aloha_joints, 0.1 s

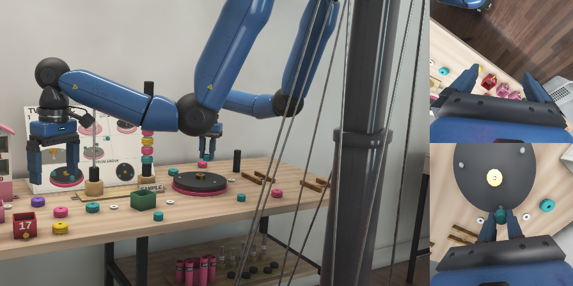R joints 9 9 85 0 -94 67, 488 -279 863, 0 0 -100, 97 25 0, 25. L joints 33 15 95 0 -110 -33, 449 454 960, 0 0 -100, 0 100 0, 94. Torso joints 788. Base. Camera -376 1167 1273, 49 -85 -21, -86 -51 6
[0.573, 0.256, 1.658, 0.000, -1.914, -0.573, 1.00, 0.153, 0.155, 1.490, -0.001, -1.645, 1.162, 0.27, 0.788, 0.000, 0.000, 0.000]

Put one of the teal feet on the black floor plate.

[0.572, 0.256, 1.658, 0.000, -1.914, -0.573, 1.00, 0.153, 0.158, 1.464, -0.001, -1.622, 1.162, 0.16, 0.788, 0.000, 0.000, 0.000]
